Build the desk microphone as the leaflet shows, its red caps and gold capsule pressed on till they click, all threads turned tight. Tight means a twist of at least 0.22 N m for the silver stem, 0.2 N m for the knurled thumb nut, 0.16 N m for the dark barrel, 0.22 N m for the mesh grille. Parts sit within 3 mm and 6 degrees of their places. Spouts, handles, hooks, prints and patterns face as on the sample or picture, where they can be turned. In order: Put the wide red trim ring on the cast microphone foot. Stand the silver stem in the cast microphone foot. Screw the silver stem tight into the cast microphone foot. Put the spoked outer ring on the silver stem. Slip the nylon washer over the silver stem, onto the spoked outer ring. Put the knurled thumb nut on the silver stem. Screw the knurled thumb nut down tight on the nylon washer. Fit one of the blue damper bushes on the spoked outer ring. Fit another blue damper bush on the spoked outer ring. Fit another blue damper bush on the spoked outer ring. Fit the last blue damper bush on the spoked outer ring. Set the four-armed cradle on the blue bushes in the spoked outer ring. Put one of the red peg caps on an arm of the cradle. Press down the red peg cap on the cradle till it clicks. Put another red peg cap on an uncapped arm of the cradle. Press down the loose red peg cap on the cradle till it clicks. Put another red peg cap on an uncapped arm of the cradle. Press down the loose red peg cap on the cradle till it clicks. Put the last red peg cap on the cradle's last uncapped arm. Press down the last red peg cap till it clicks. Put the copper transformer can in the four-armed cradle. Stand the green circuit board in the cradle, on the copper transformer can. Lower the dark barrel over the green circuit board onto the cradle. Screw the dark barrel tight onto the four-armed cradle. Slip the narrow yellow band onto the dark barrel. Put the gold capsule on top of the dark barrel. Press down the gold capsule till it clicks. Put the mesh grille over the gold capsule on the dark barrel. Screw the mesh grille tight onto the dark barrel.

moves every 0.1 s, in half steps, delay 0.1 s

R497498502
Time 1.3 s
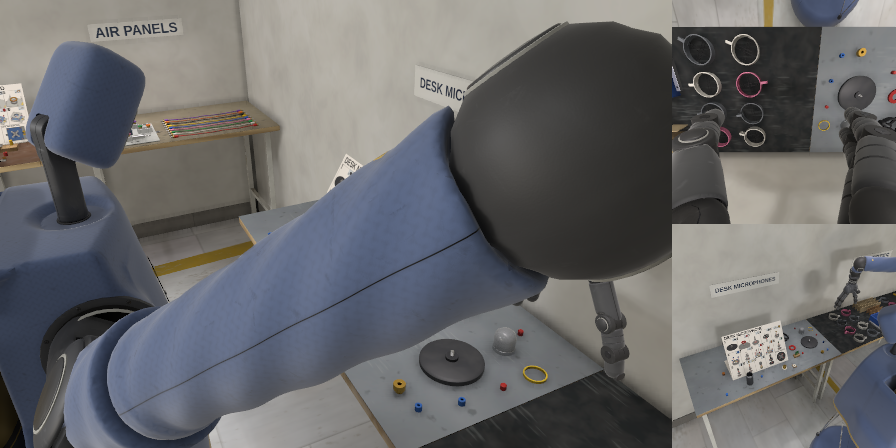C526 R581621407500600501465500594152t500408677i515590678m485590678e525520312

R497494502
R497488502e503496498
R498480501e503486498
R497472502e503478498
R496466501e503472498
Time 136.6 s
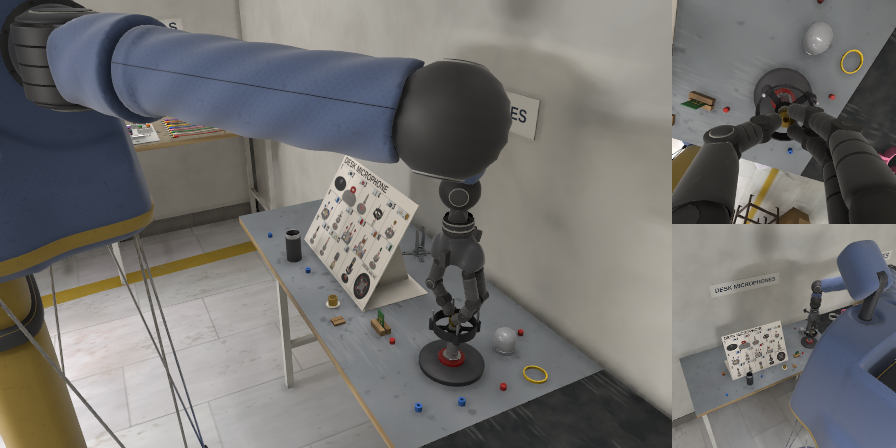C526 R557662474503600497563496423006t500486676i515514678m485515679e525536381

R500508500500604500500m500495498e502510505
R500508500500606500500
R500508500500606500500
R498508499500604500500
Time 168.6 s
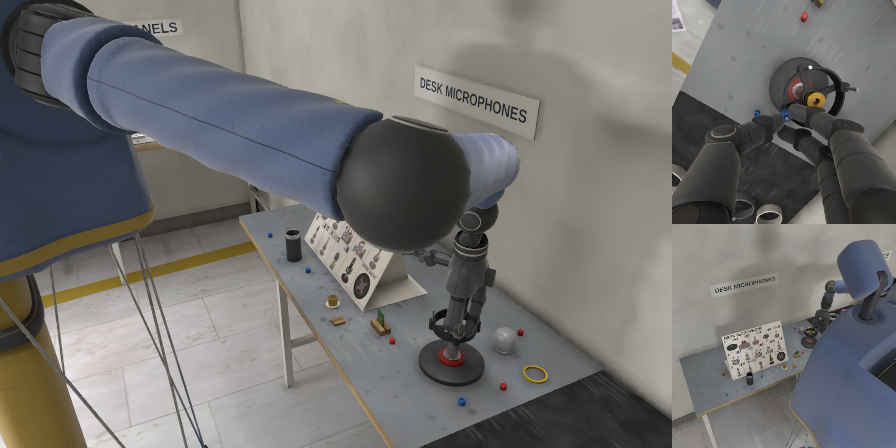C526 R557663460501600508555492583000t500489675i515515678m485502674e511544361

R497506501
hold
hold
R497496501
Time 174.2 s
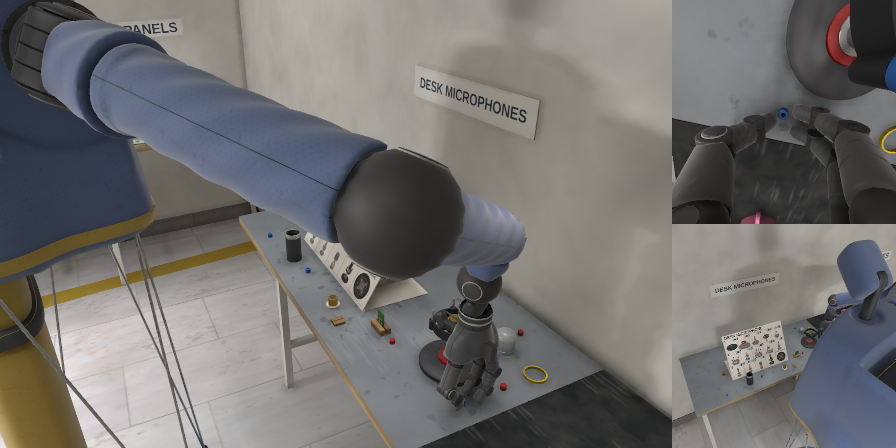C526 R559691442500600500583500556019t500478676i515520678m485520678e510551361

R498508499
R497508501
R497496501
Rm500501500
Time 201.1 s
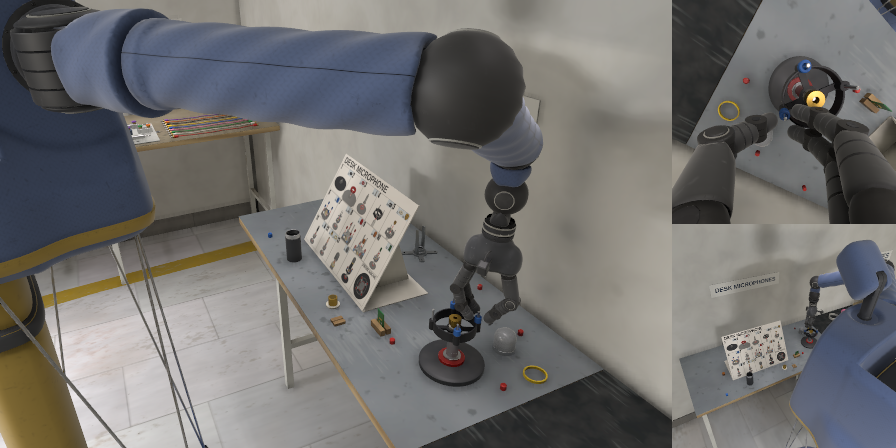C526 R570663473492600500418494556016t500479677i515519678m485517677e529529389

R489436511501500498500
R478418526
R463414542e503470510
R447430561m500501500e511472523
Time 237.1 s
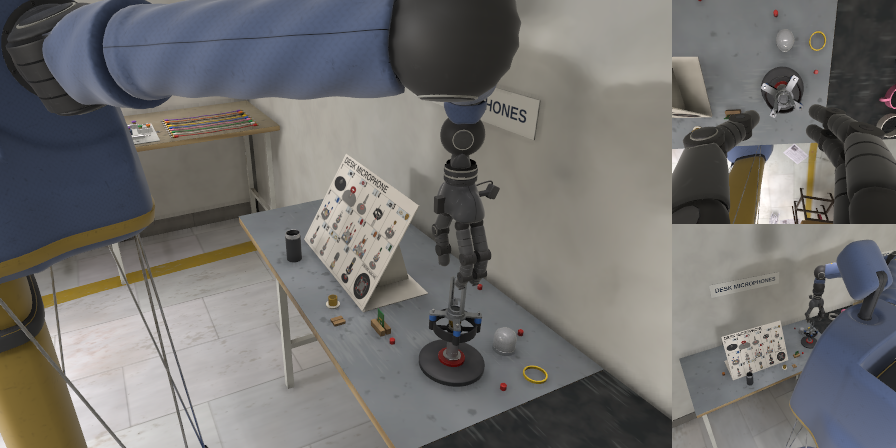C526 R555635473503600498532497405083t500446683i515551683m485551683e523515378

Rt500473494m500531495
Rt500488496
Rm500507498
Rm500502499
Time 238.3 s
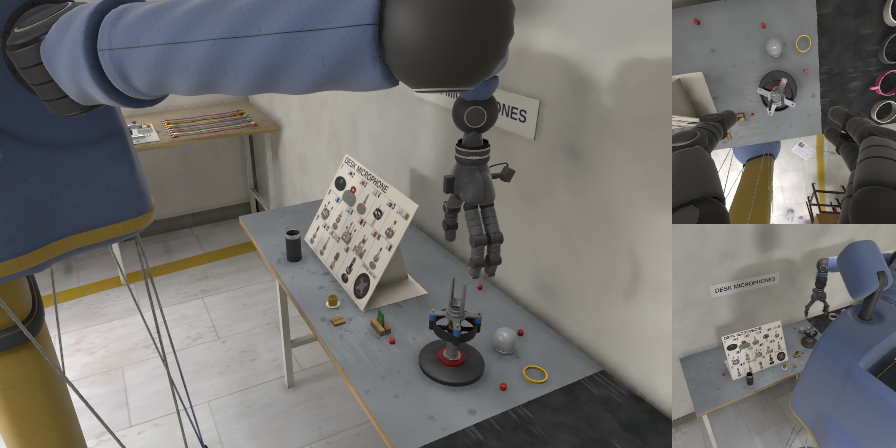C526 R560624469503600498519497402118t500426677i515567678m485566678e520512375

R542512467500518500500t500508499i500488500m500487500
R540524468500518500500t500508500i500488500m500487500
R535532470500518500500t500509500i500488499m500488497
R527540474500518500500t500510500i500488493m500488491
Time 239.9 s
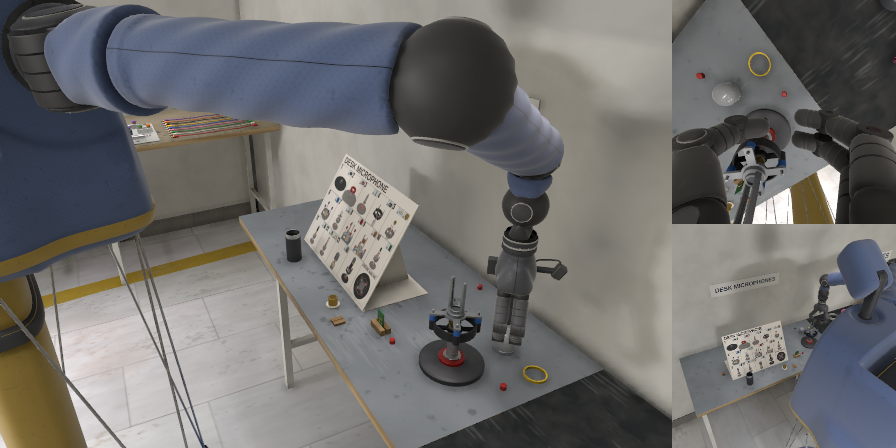C526 R578663455500600498467498406026t500472659i515521660m485521660e523526377

R499556497503518499500t500502500e505540508
R499556497503518499500t500501499i500499499m500499499e505544508
R499556497501518498500t500504498i500496498m500496498e506536513
R498556499501518498500t500501500i500499500m500499500e511530521
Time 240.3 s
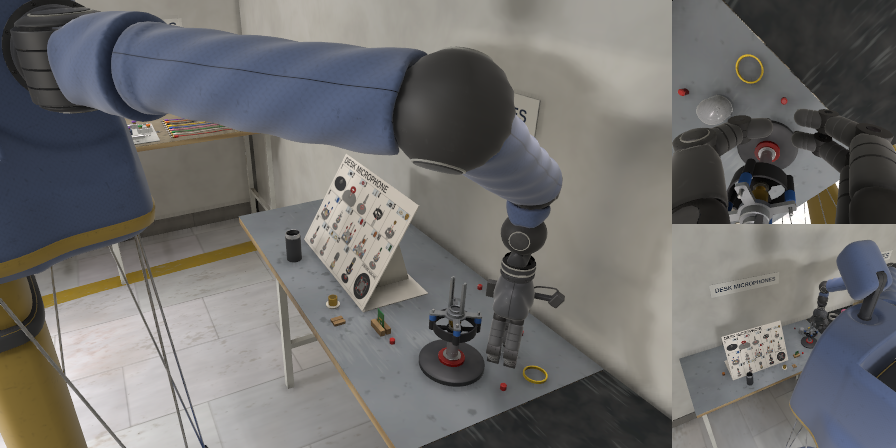C526 R579676454500600499455499411022t500475658i515521660m485520660e524533379

R499552502501516498500t500503500i500498500m500498500
R497544501501512498500t500501501i500502501m500502501
R496530499501508498500t500501501
R496518500
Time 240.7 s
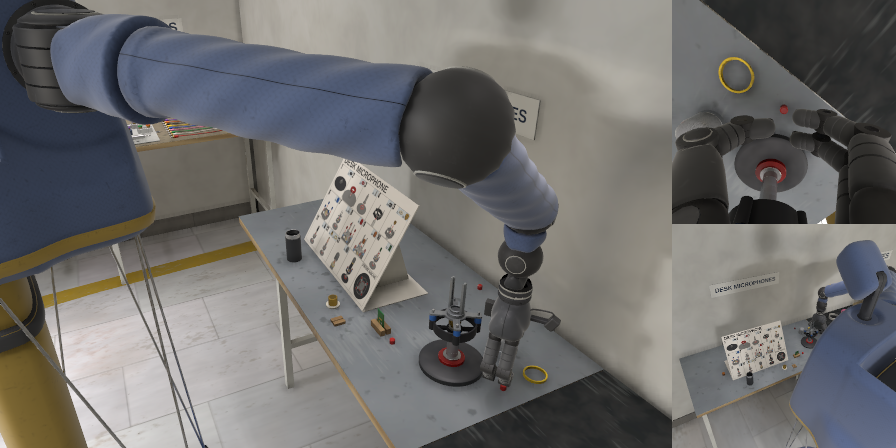C526 R579687454500600499446499416018t500478658i515519660m485519660e526538383

R496512500
R497504501
R497500501
hold
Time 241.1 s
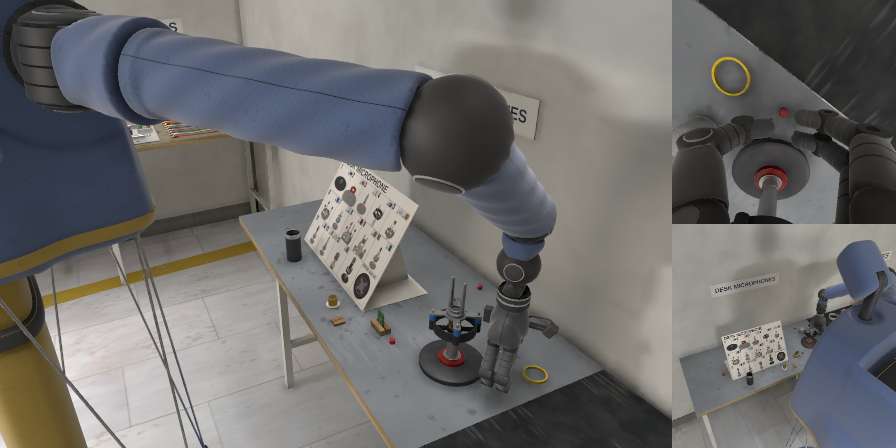C526 R579690454501600499445500417020t500478659i515520660m485520660e526539384

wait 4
R497500501
R497504501
R497506501
R497508501
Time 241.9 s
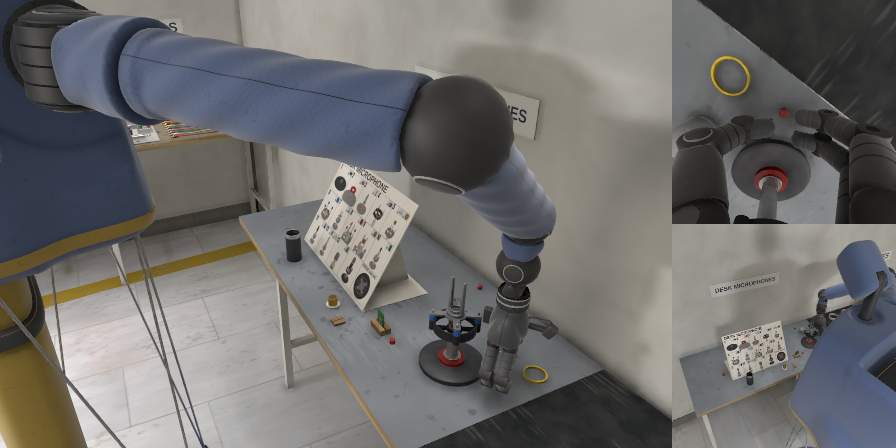C526 R579691454501600500445500416020t500478659i515520660m485520660e526540384

R496508500
R496508500
R496506499
R498506499
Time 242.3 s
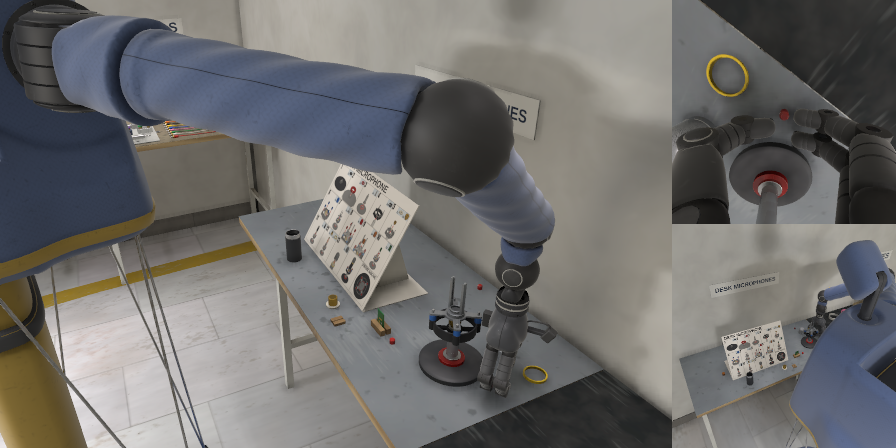C526 R579693455501600500445500416020t500478659i515520660m485520660e527541385

R498506499
R497506501
R497506501
R497508501
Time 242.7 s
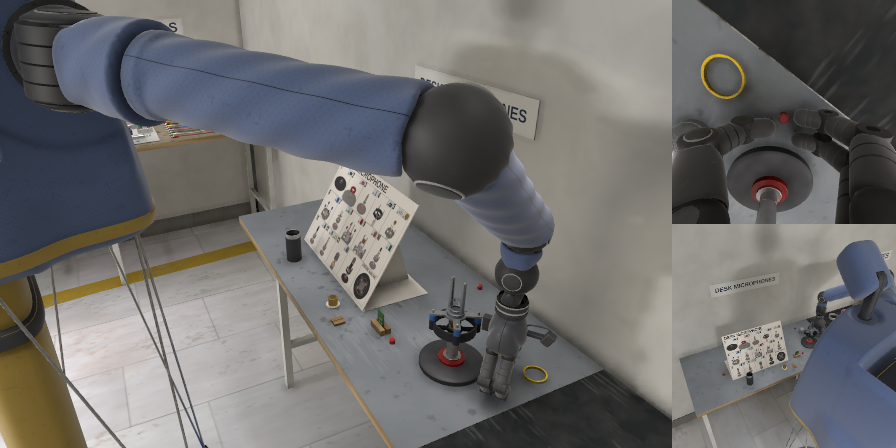C526 R579695454501600499445500416020t500478659i515520660m485520660e527542385

R497508501
R496508500
R496506499
R498506499
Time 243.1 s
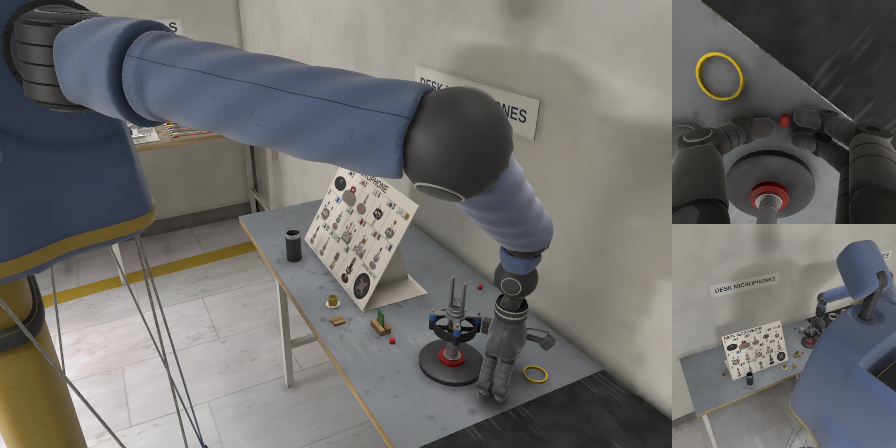C526 R579698455501600500445500416020t500478658i515520660m485520660e527543386

R498496499
hold
hold
hold
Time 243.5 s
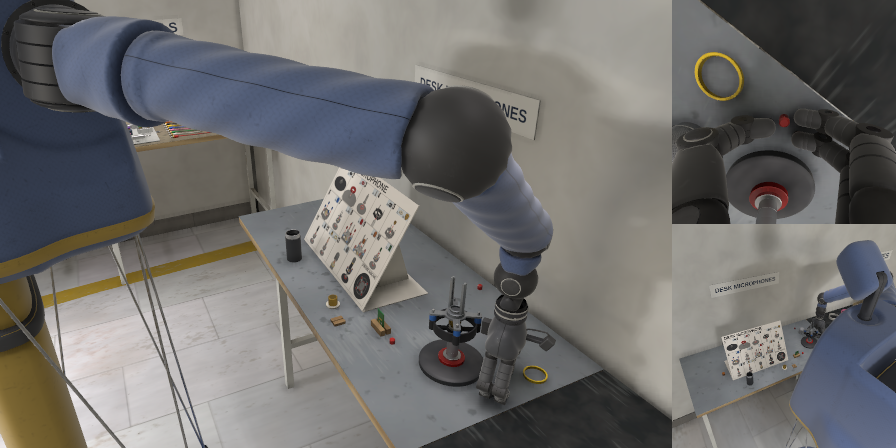C526 R579698454501600500445500416020t500478658i515521660m485520660e527543386

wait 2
Rt500505500i500495500m500495500
hold
R496498500i500495500m500495500
Rt500503500i500495500m500495500
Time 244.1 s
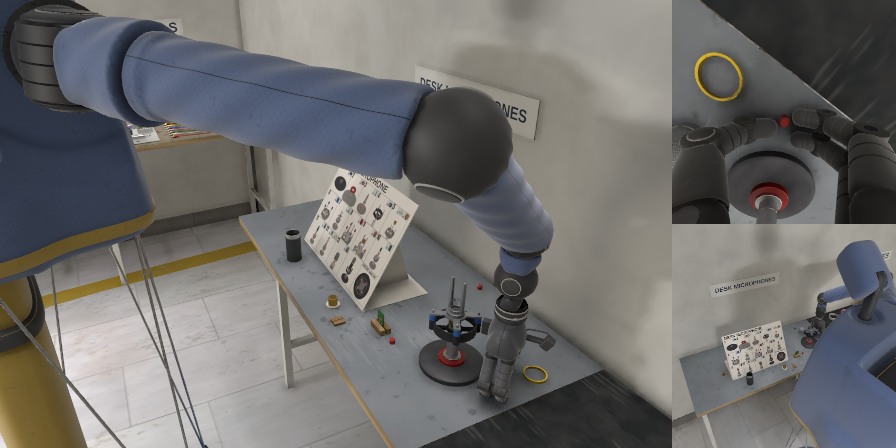C526 R579698454501600500445500416013t500482658i515518660m485517660e527543386

Rt500503500i500495500m500495500
Ri500495500m500495500
R498498499t500498500i500501500m500495500
Rm500495500
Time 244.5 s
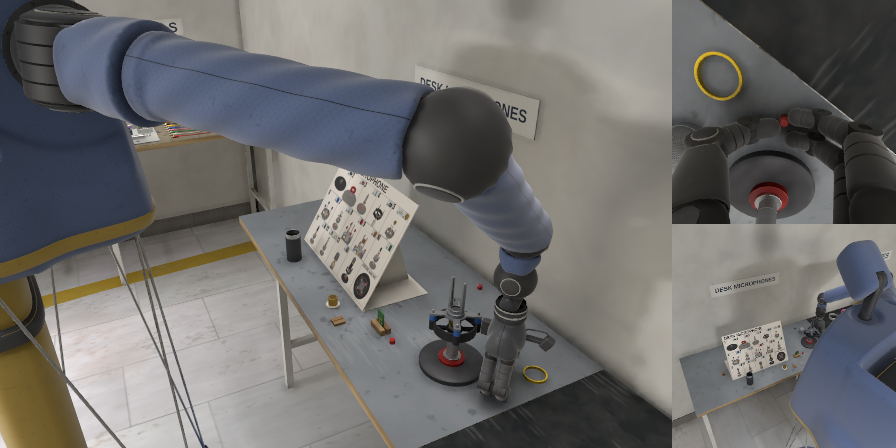C526 R579698454501600500445500416005t500485658i515513660m485512660e527543386

Rt500501500i500499500m500501500
Rt500504499i500497499m500501499
Rt500505498i500495499m500500499
Rt500504498i500495498m500498499
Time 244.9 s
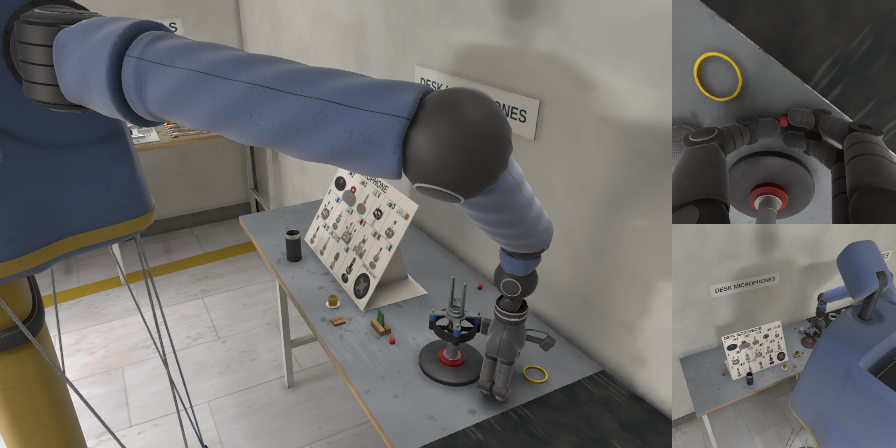C526 R579698454501600500445500416005t500484658i515514660m485509659e527543386

Rt500504498i500495498
hold
hold
R497492501i500494498
R497486501
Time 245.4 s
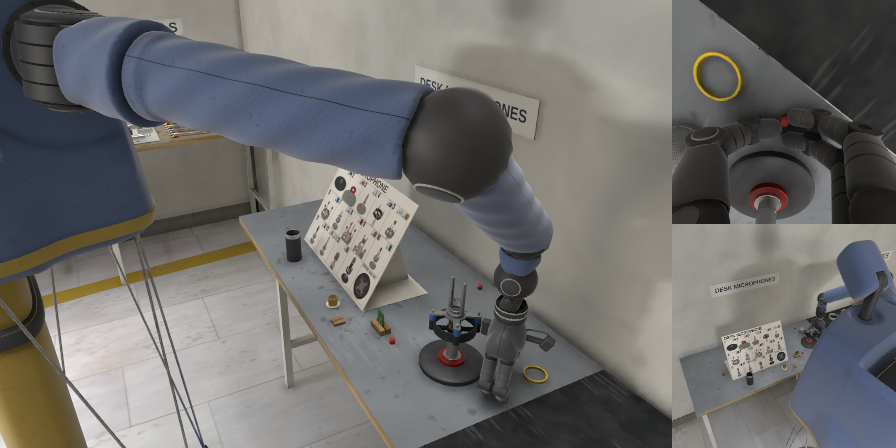C526 R579698454501600499445500416002t500486658i515513660m485508658e527543386

R497470501
R497452501
R497432501
R496416500
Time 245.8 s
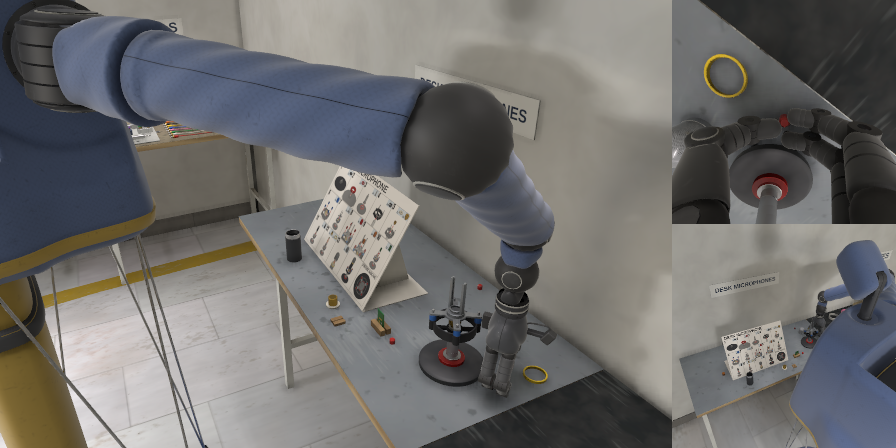C526 R579693454501600500445500416002t500486658i515513660m485508658e526541384

R491404501499502502500
R491394501e489462477
R486392503e488460476
R475392504
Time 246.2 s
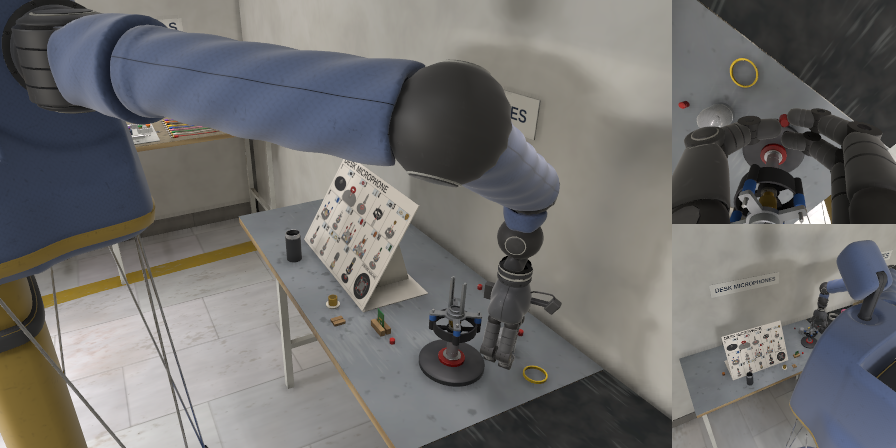C526 R578674454501600500444500417002t500486658i515513660m485508658e523534377

R462398505499502502500
R449406505
R429424508
R412444512497502501500
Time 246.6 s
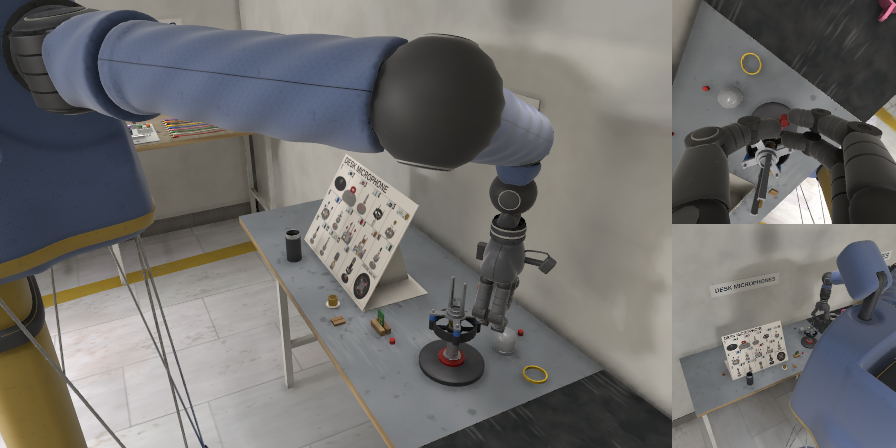C526 R571653455501600500444501417002t500486658i515513660m485508658e518528369

R401462521e487490482
R402474534
R421482556
R444490577499502502500
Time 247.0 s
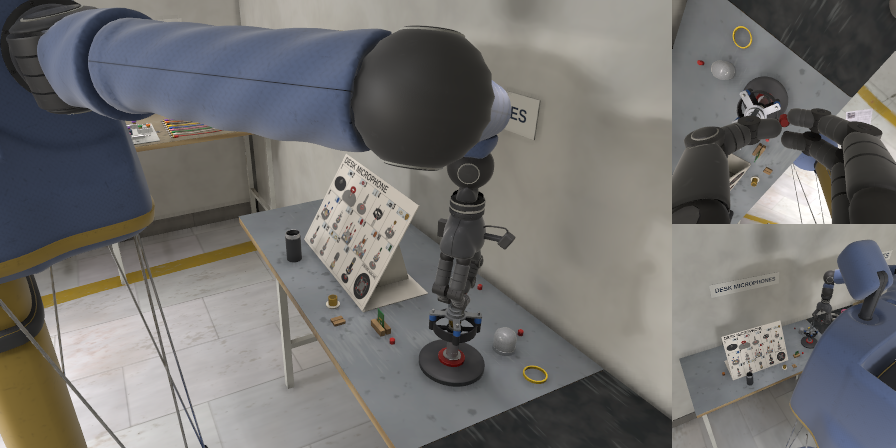C526 R552644459501600499443500418002t500486658i515513660m485508658e515525364

R471518579
R486546561e537506556
R495560537
R496556516502502501500
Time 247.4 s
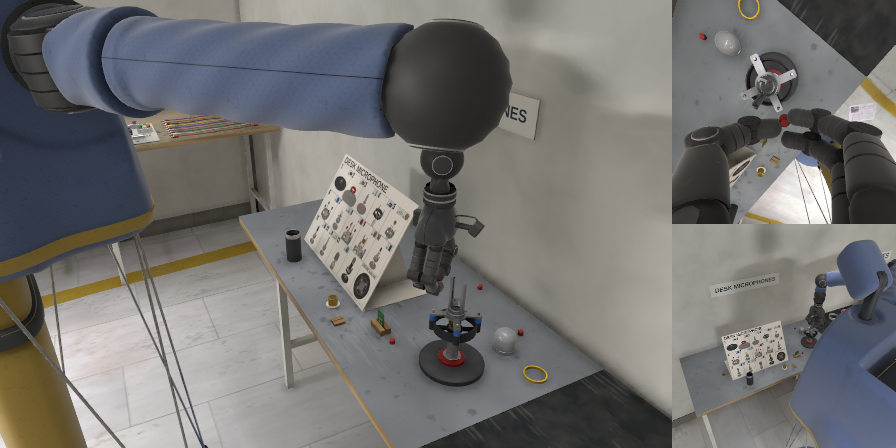C526 R545648474501600499442499418002t500486658i515513660m485508658e522526376

R495546502
R496534500
R497522501
R497514501
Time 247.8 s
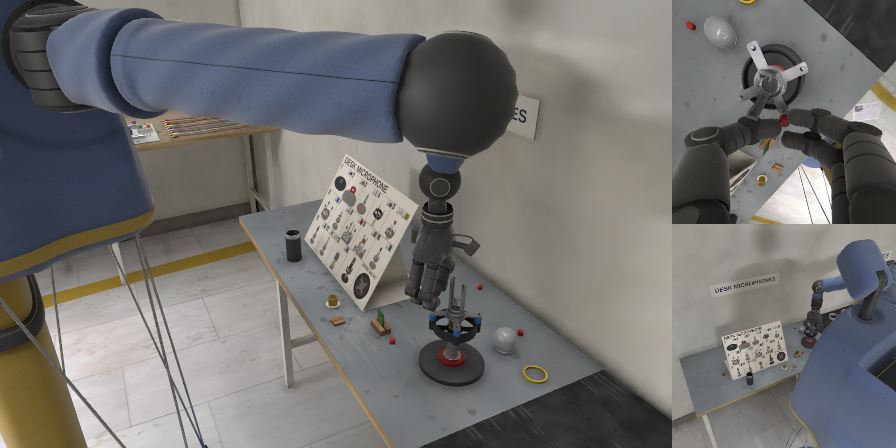C526 R545658476500600499441499419002t500486658i515513660m485508658e525529380

R497506501
hold
hold
hold
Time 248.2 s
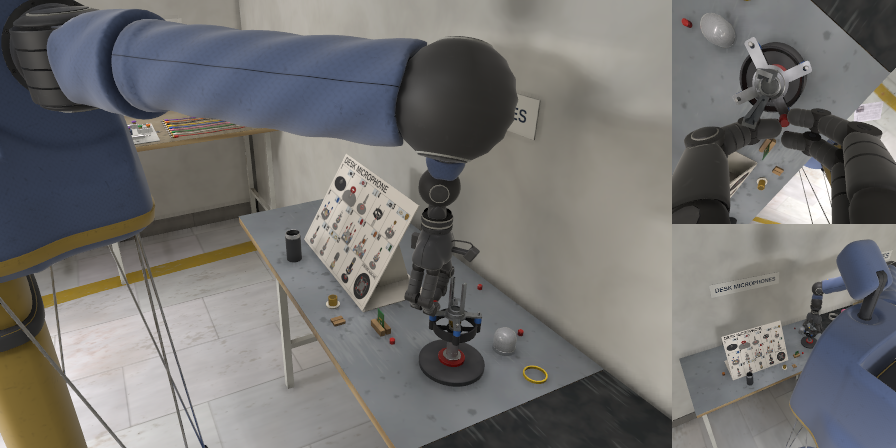C526 R545661476500600499441500419002t500486658i515513660m485508658e525530381

hold
R497498501
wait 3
R496498500
R494500500
R494502500
R496504500
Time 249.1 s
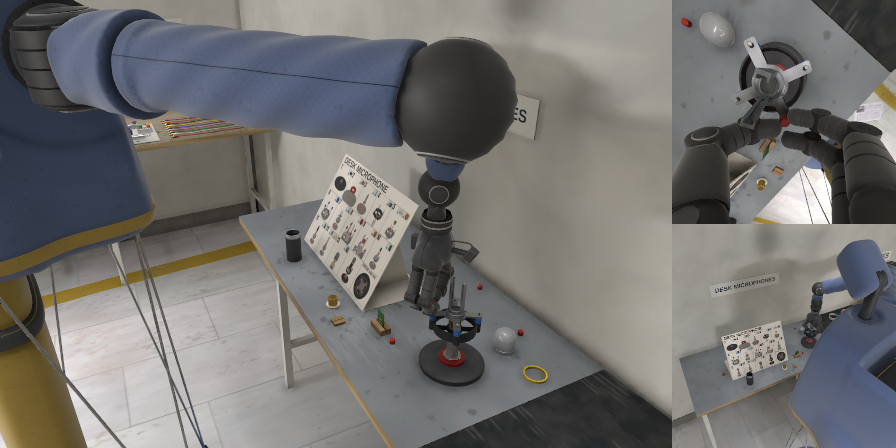C526 R545661476500600500441500419002t500486658i515513660m485508658e525530381

R496506500
R496506500
R497506501
R497504501t500504499i500493497m500499500
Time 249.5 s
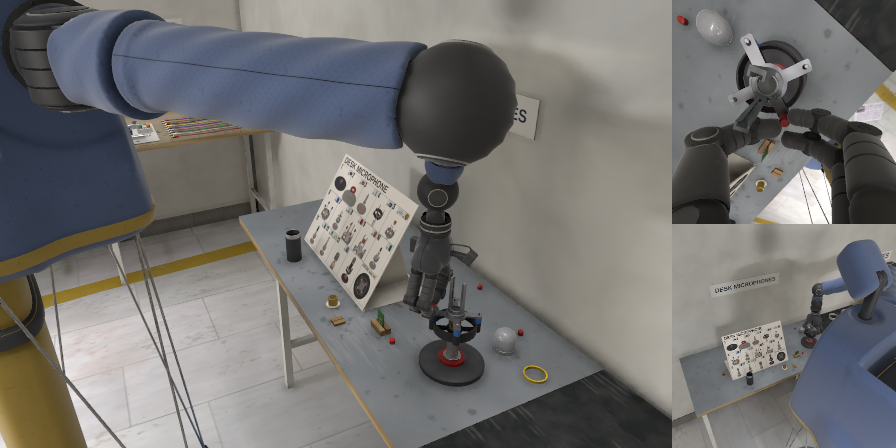C526 R545663476500600499441500419002t500486658i515513660m485508658e525531381

R497502501
hold
hold
Rt500502499i500495497
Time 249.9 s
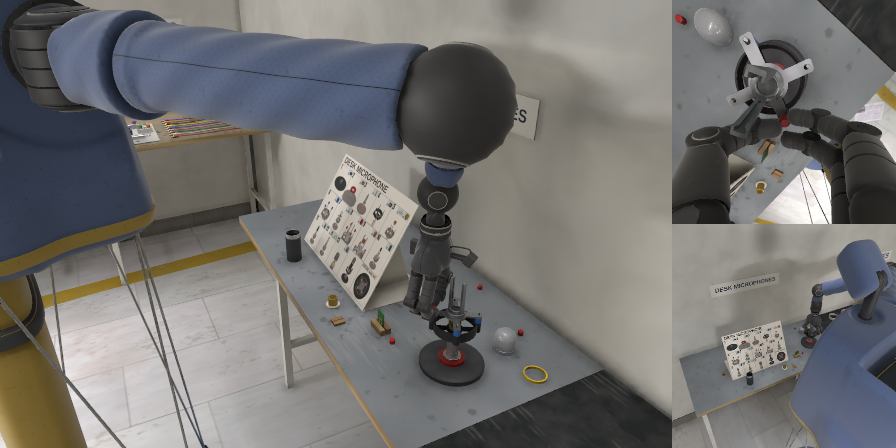C526 R545664476500600499441500419001t500486658i515513660m485507658e525532381

Rt500501500i500498499
Rt500499500i500501500m500501500
Rt500498500i500502500m500503500
Rt500496500i500503500m500504500
Rt500496500i500503500m500504500
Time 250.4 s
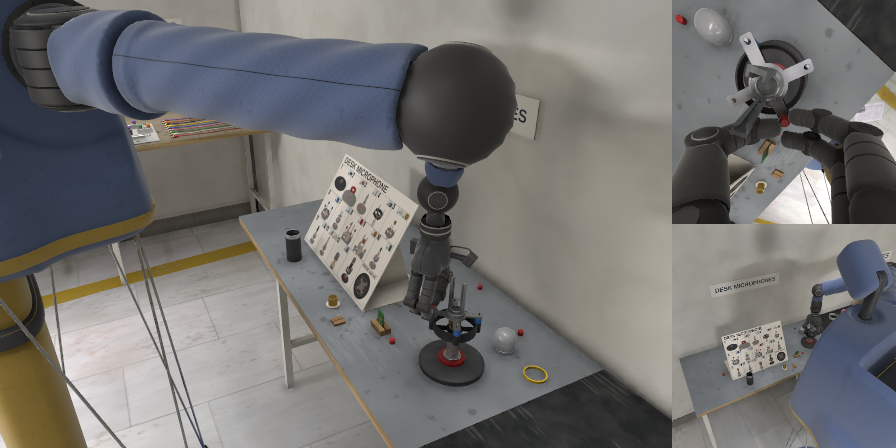C526 R545664476500600500441500419003t500485659i515514661m485507658e525532381

Ri500503500
Rt500500499i500501500m500505501
R496496500t500501500m500505501
R496490500m500504501
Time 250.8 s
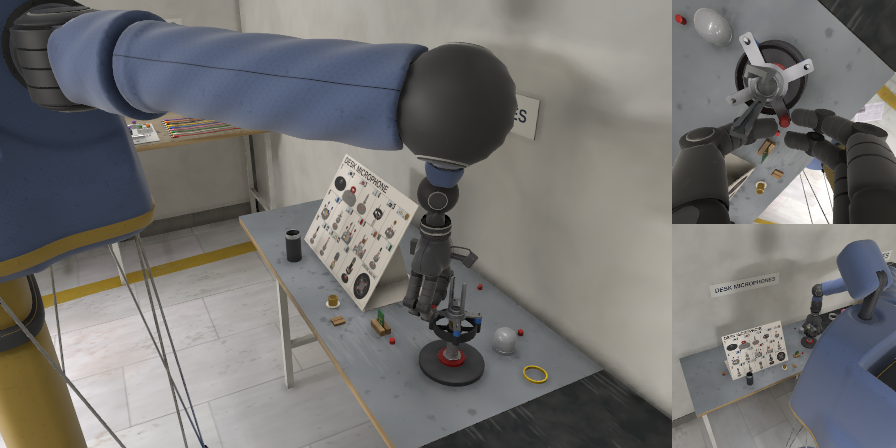C526 R545664476500600500441500419011t500481658i515517660m485512659e525532381

R496482499
R497476497
R496476492
R493484485
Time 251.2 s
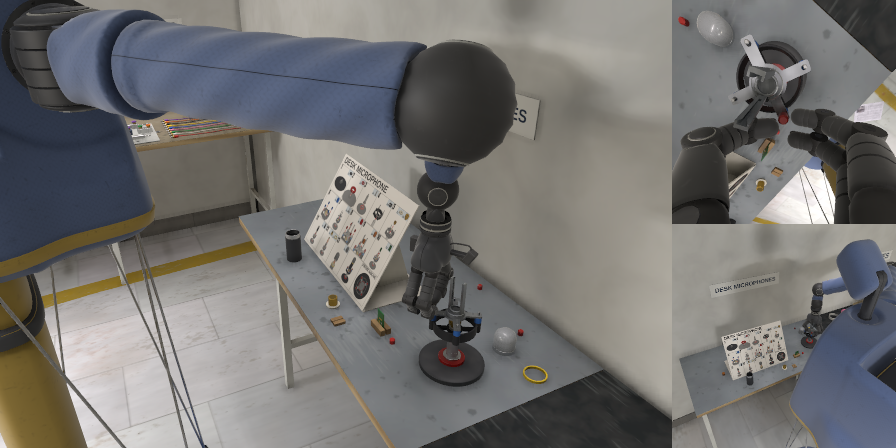C526 R545662476500600500441500419012t500482659i515517660m485516660e525531380

R492492476
R492500480
R495504490
R498508499
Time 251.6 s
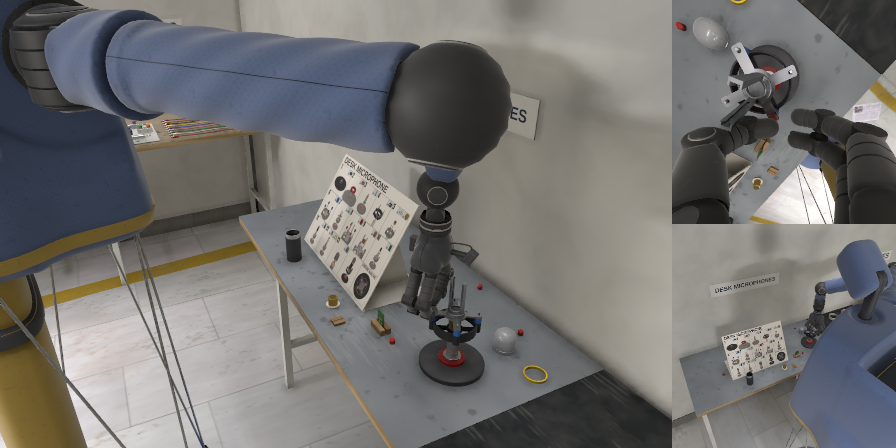C526 R544660472500600500441500419012t500482659i515517660m485516660e522531376

R499508504
R497510503e503500503
R497512503t500498502e503500503
R497514501t500497503
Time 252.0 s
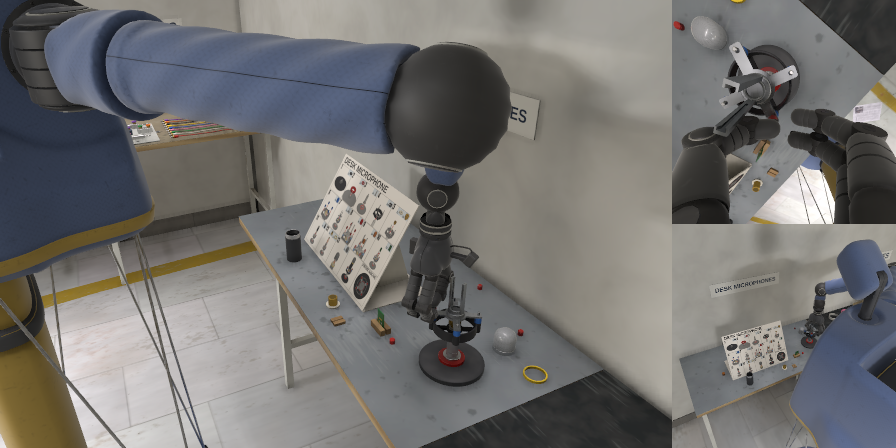C526 R544661472501600500441500419010t500484656i515517660m485516660e522531376

R497516501t500496505
R497518501t500495506
R496518500t500494507
Rt500492509
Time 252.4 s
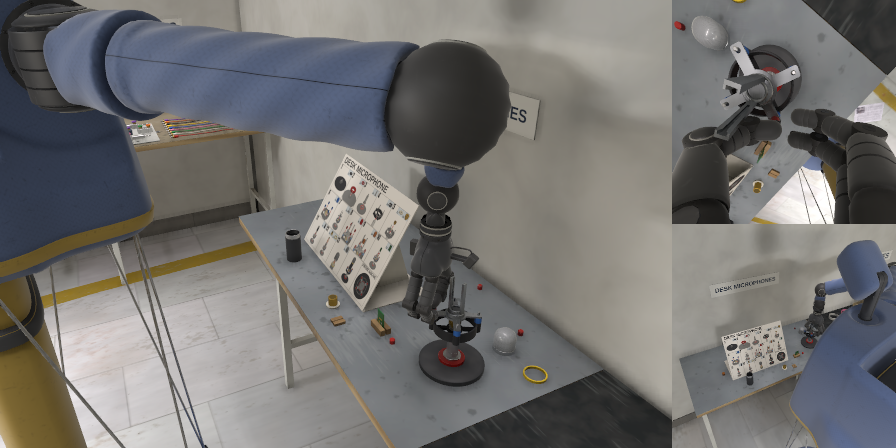C526 R544662472501600500441501419008t500486654i515517660m485516660e523531377

Rt500491510
Rt500489511
Rt500488511
Rt500487512
R491510495t500486512
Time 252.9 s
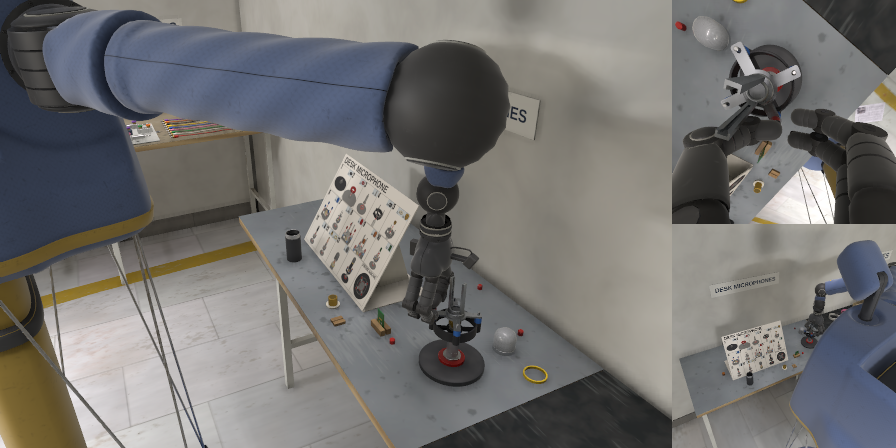C526 R544662472501600501441501419008t500486654i515517660m485516660e523531377

R489500489t500485513
R489494489t500485512
R491490495t500483509i500503499m500505500
R493486502499502502500i500503500
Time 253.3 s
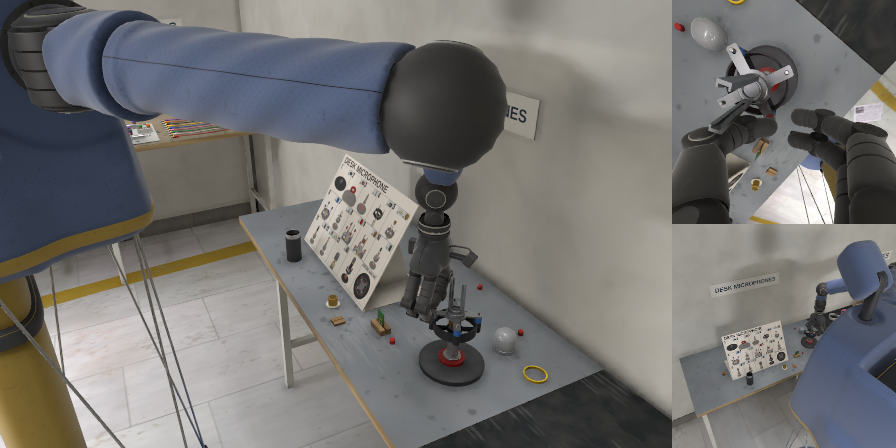C526 R543660470501600500441501419015t500479662i515517660m485516660e521531375

R491482512499504502500t500487504i500503500
R479492527497506501500t500493501
R466508541498508499500t500504496
R454526555498512499500t500510494e530510552
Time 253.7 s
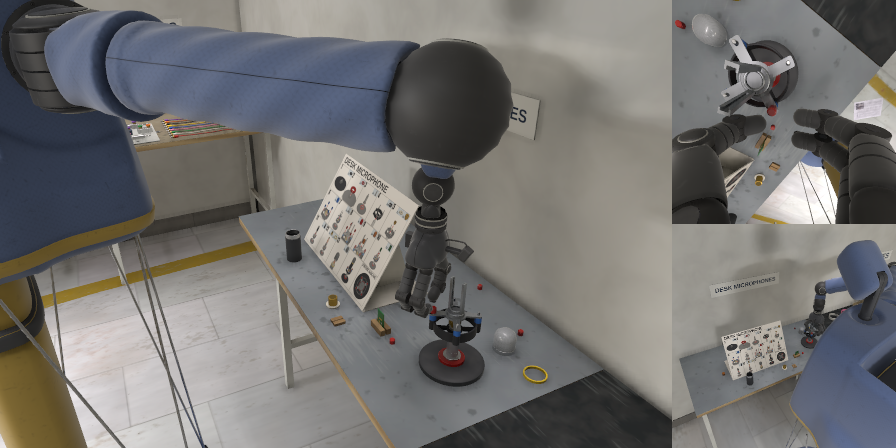C526 R541659474500600500439500421032t500466666i515520660m485521660e522530376

R448538564500516500500t500510494e534514564
R448552564500516500500t500507496
R453562557500516500500
R464566544500514500500
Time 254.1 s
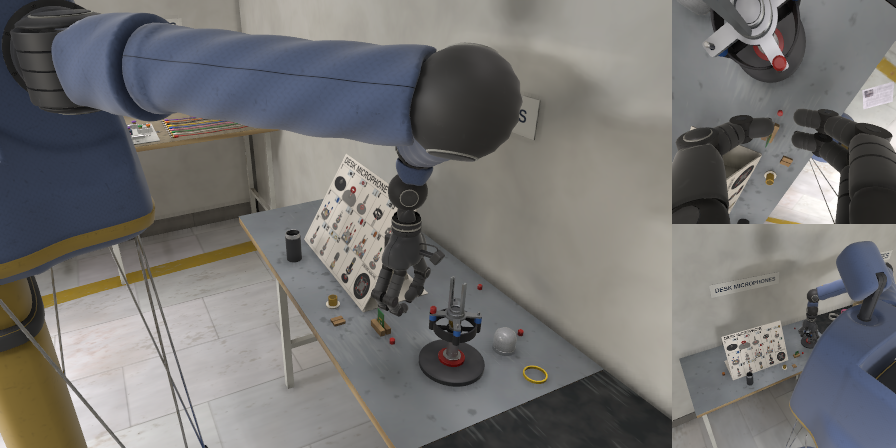C526 R531668487500600499430500428021t500477659i515520660m485521660e529533389

R473568533502514501500
R482564519503512499500
R488554508503508499500e503528516
R494540504501506498500
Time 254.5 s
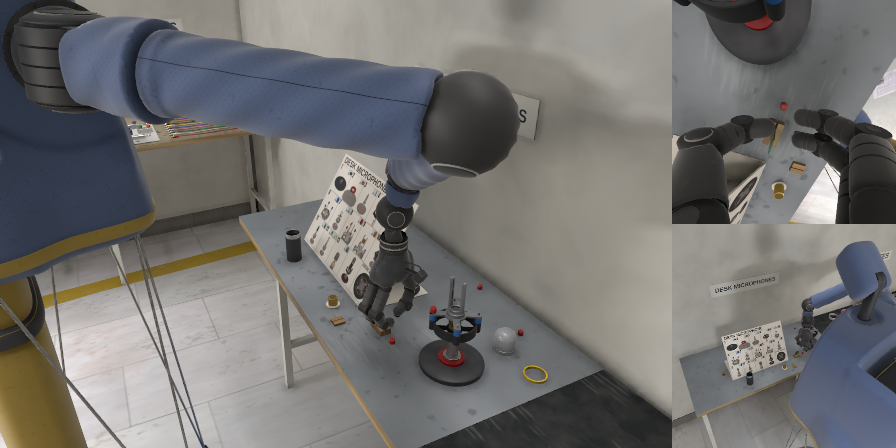C526 R526683493500600499424500435020t500478659i515520660m485521660e533542400

R497530503
R496522500
R496512499502500501500
R498504499
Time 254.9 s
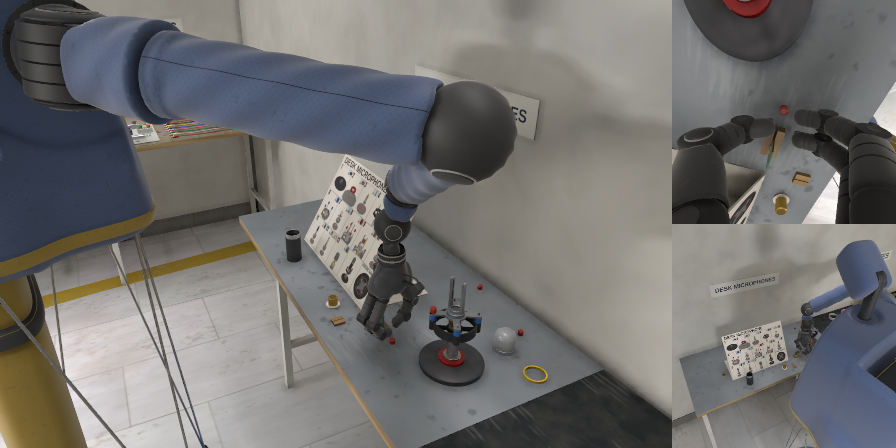C526 R526689493500600499423500437020t500478659i515520660m485521660e534545403

R497502501
hold
hold
hold
R498500499
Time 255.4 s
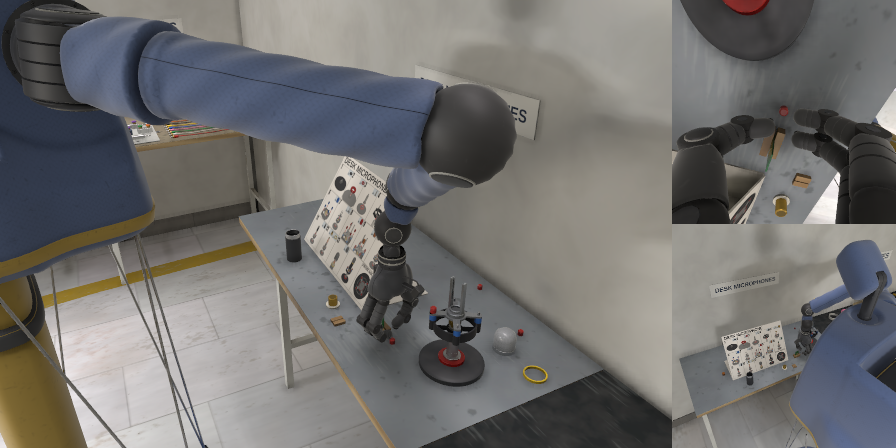C526 R526690493500600500423500437020t500478659i515520660m485521660e533546402

R498504499
R498506499
R500508500
R498508499
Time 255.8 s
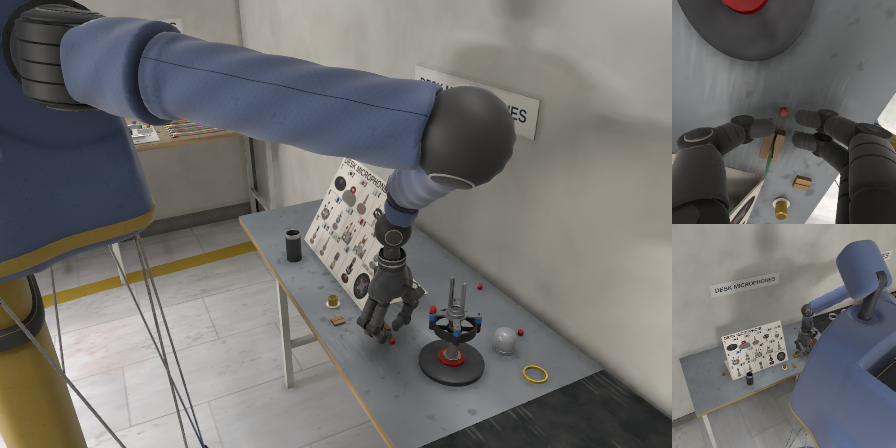C526 R526692493500600500423500437020t500478659i515520660m485521660e533547402

R497508501
R497506501
R497506501
R497508501
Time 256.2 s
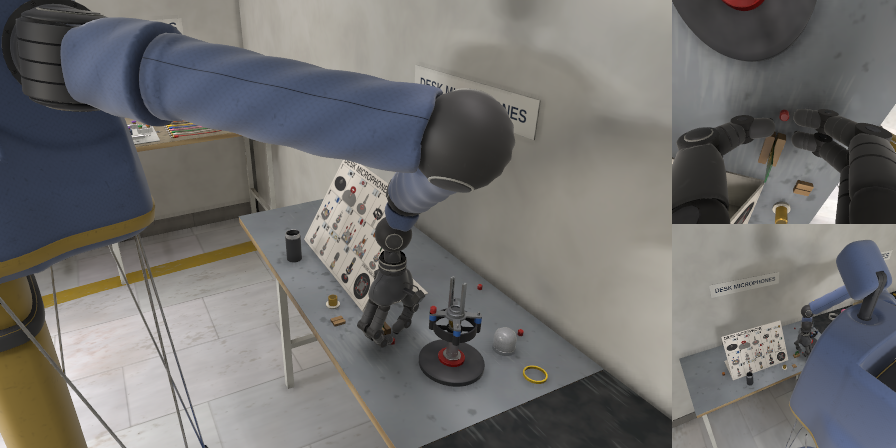C526 R526694493500600500423500437020t500478659i515520660m485521660e533548403

R497508501
R498508499
R498508499
R497508501
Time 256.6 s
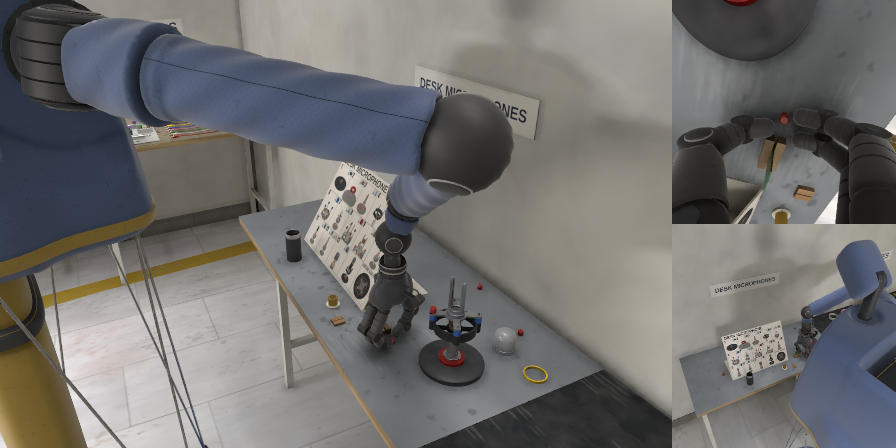C526 R526696493500600500423500437020t500478659i515520660m485521660e533549403

R497508501
R497508501
R496508500
R496496499
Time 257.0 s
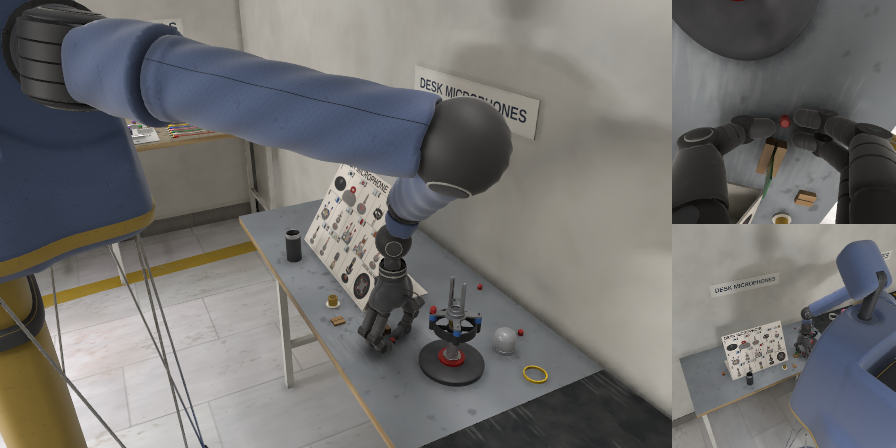C526 R527698493500600500423500437020t500478658i515520660m485521660e533550404

Rm500500501
hold
R497498501
hold
hold
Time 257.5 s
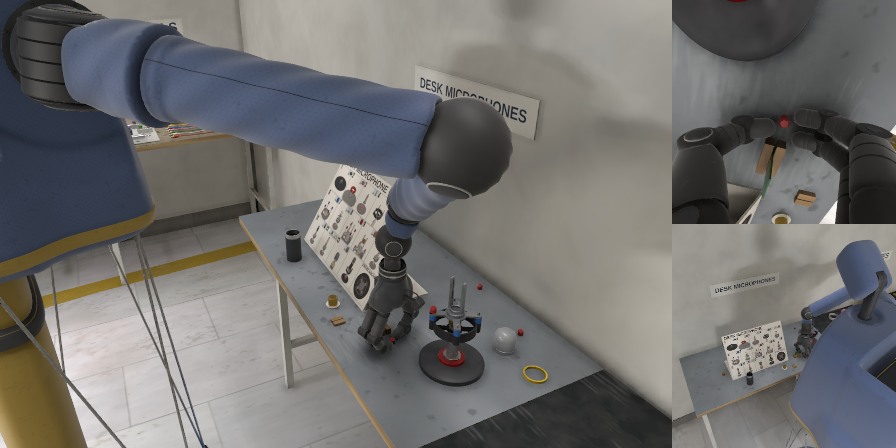C526 R526698493500600500423500437020t500478659i515521660m485521660e533550404

Rt500505500i500495500m500495500
hold
R497498501i500495500m500495500
Rt500503500i500495500m500495500
Rt500503500i500495500m500495500
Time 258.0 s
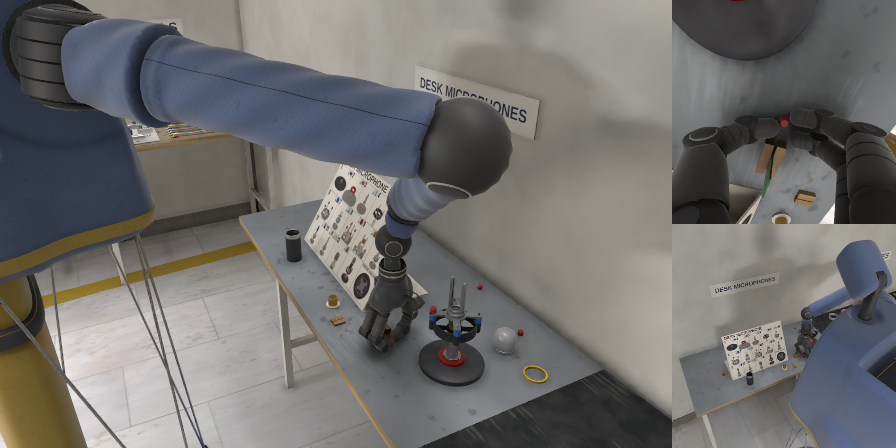C526 R526698493500600500423500437010t500483658i515516660m485516660e533550404

Rt500503500i500495500m500495500
Rt500498500i500500499m500495500
Rt500498500i500501500m500495500
Rt500501499i500498499m500500499
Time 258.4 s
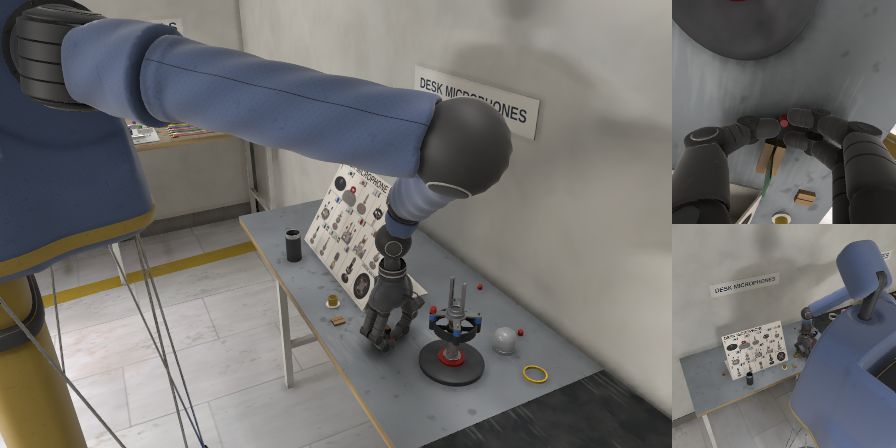C526 R526698493500600500423500437005t500484659i515513660m485510660e533550404

Rt500504498i500496499m500500499
Rt500506497i500495498m500499498
Rt500505498
Ri500495498
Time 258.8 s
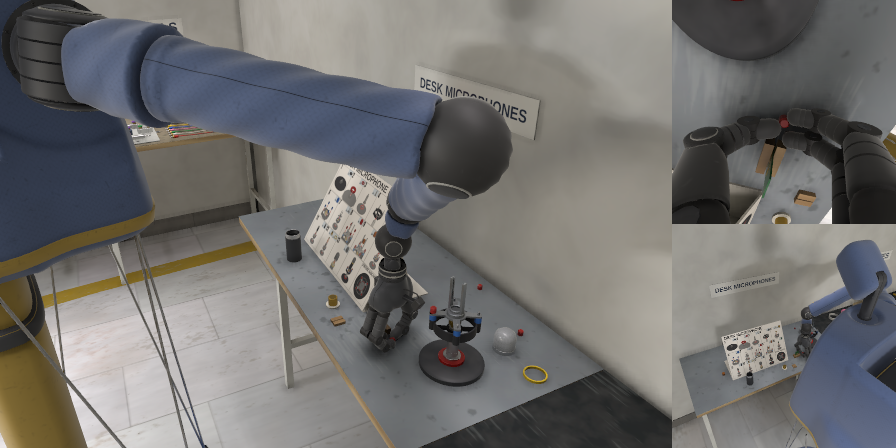C526 R526698493500600500423500437003t500485658i515513660m485508659e533550404

Rt500503499i500496498
Rt500501500i500497499m500501501
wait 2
Ri500498499
Rt500501500i500499500
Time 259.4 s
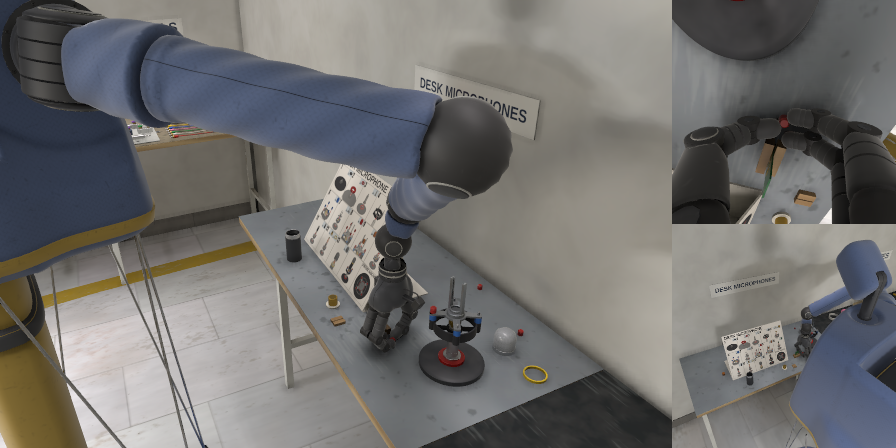C526 R526698493500600500423500437003t500485658i515513660m485508659e533550404

Rt500499500i500501500m500501500
Rt500497500i500503500m500502500
Rt500496500i500504500m500504500
Rt500494500i500506500m500507500
